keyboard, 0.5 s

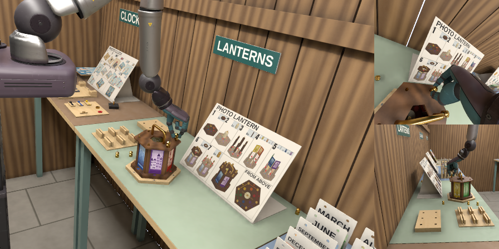R 37 481 1079, 6 100 1, 98 -6 19, 1, tips 15 35 124, 16 58 126, 6 44 67, -9 40 59, -20 38 56. Base. Camera 646, 6 37 93, 99 -16 0

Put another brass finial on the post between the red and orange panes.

> d1 f3 x1 thumb -1 -14 4 index -2 11 4
